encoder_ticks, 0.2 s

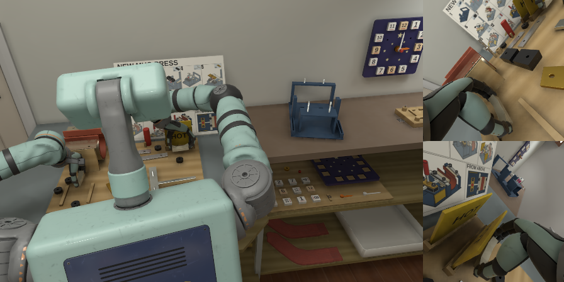R joints 118 40 -100 73 -138 134 -81, 621 -176 42, 1 0 -100, -10 -99 0, 54, tips 13 4 105, 17 70 105, 3 71 105. L joints 82 71 -57 122 83 -87 86, 555 166 39, 0 1 -100, -97 23 0, 54, tips 13 -6 105, 18 -73 105, 4 -73 106. Torso joints 112. Base. Camera -352 -20 688, 81 -22 -54, -29 -96 -3
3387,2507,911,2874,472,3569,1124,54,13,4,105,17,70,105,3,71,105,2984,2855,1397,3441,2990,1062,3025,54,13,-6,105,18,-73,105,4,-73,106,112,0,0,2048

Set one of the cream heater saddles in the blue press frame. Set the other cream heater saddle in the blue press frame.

3449,2524,898,2912,484,3560,1058,39,13,16,105,18,61,105,4,67,105,3046,2862,1411,3423,3075,1024,3018,39,14,-19,104,17,-64,105,4,-69,105,112,0,0,2048
